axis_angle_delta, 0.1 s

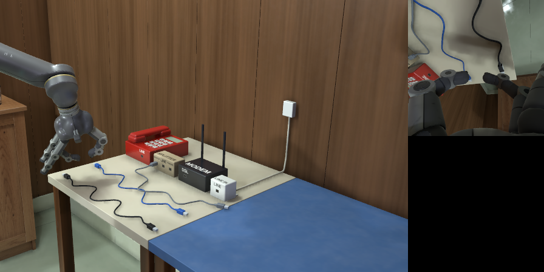R 568 175 860, 32 11 -94, -80 56 -21, 25, tips 0 -25 158, 30 125 157, 0 23 160, -30 125 157. Base. Camera -274 -1014 1409, 73 61 -31, 65 -76 3

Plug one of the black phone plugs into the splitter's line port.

position: -1.9 1.0 0.1; rotation: -0.23 -0.03 0.97 8.7; gripper: 2.5; thumb: 0.0 0.0 -0.1; index: 0.0 -0.1 0.0; middle: 0.0 0.0 0.0; ring: 0.0 -0.1 0.0
base: 0.0 0.0 0.0
